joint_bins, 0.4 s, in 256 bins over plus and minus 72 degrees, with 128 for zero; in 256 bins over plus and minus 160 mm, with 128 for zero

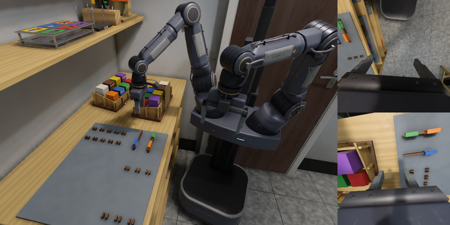R joints -6 9 -44 109 -13 53 47, 326 -441 132, 0 -1 -100, 98 22 0, 52. L joints -41 36 -4 74 -14 83 41, 445 -33 267, 0 0 -100, 0 100 0, 110. Torso joints 498. Base. Camera 981 15 655, -75 -34 -57, -44 90 5

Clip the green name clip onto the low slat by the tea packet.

116 141 134 138 131 113 146 121 128 128 128 128 128 128 128 255 128 128 128 128
